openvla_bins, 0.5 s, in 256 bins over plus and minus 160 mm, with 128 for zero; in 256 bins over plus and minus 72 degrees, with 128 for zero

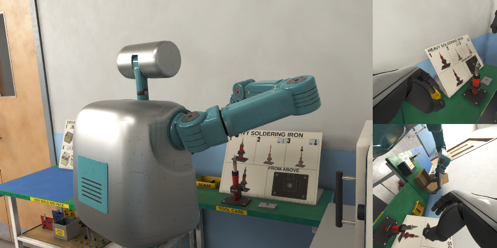R 170 33 1386, 25 84 49, -71 -18 68, 45, tips 14 17 124, 21 76 125, 4 77 126. L 14 124 1565, 45 88 -17, -72 24 -65, 27, tips 15 -26 125, 21 -68 125, 4 -68 125. Base. Camera 586, -7 -98 -17

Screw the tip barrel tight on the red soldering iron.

126 125 122 131 128 126 119 128 128 128 128 128 128 128 128 128 128 128 128 128 128 128 72 128 128 128 128 128 128 128 128 128 128 128 128
